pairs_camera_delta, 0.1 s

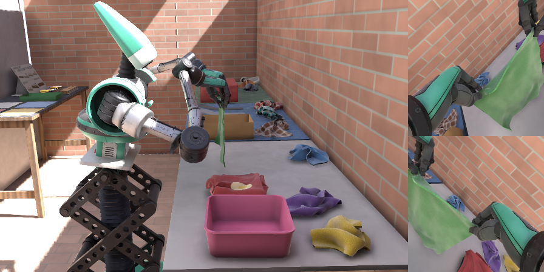R 72 -126 1579, 34 87 36, 88 -43 21, 0, tips 18 40 125, 22 51 126, 5 46 125, -13 47 122, -28 49 109. L 75 -183 1800, 32 94 14, -88 24 41, 0, tips 14 -36 125, 22 -51 126, 2 -51 126, -13 -48 122, -28 -49 110. Base. Camera 600, -2 -96 -27

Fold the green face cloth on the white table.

R: position x=+8 y=+22 z=+6 rotation rx=-0.3 ry=-0.7 rz=+0.9 grip=+1 thumb thumb_x=+3 thumb_y=+38 thumb_z=-21 index index_x=-4 index_y=-24 index_z=-12 middle middle_x=+0 middle_y=-10 middle_z=-6 ring ring_x=+0 ring_y=+0 ring_z=+0 little little_x=+0 little_y=+1 little_z=+0 | L: position x=+8 y=+22 z=+6 rotation rx=+0.4 ry=-0.2 rz=+0.9 grip=-1 thumb thumb_x=+6 thumb_y=-40 thumb_z=-21 index index_x=-3 index_y=+23 index_z=-11 middle middle_x=+3 middle_y=+11 middle_z=-6 ring ring_x=+0 ring_y=+2 ring_z=+0 little little_x=+0 little_y=-1 little_z=+0 | base forward=+0 left=+0 turn_left=+0.0
